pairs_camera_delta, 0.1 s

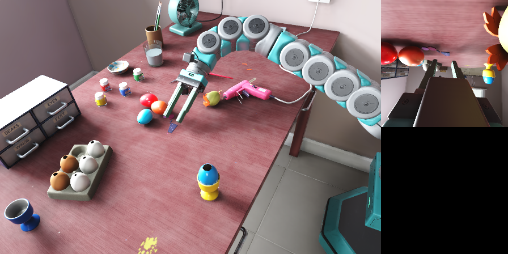R -49 -33 802, -46 88 -10, 79 36 -49, 37. Camera 1301, -9 -73 -68

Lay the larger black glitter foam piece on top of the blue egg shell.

position x=+0 y=+0 z=+0 rotation rx=+0.0 ry=+0.0 rz=+0.0 grip=-3
